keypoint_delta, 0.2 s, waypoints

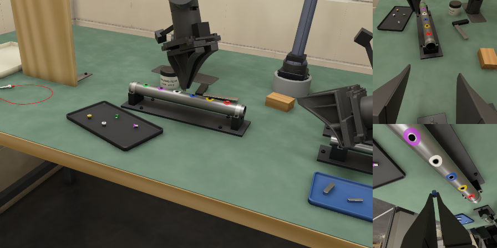R 10 298 736, 21 92 -33, 79 3 61, 8. L 253 280 649, -75 45 49, 62 19 76, 75. Camera 1189, 2 47 88, 100 -4 0

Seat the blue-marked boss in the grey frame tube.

R514505512511502508502501506 L500500500
